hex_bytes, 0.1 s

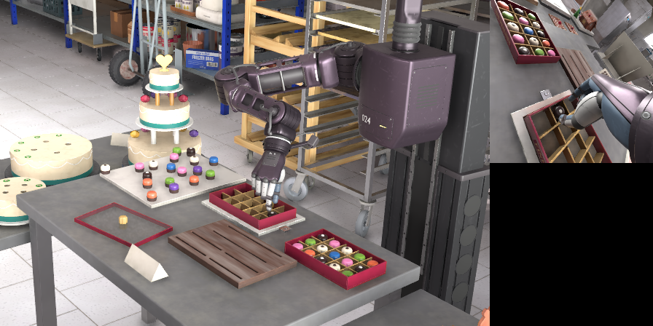R 86 776 1706, 0 100 0, -36 0 -93, 18, tips 12 18 104, 13 61 106, 5 37 62, -8 34 55, -18 33 50. Base. Camera 828, 1 37 93, 100 -3 0

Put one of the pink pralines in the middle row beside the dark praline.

79F7DD7C4800800800C40800800800800800800800800800800800800800800800800800800
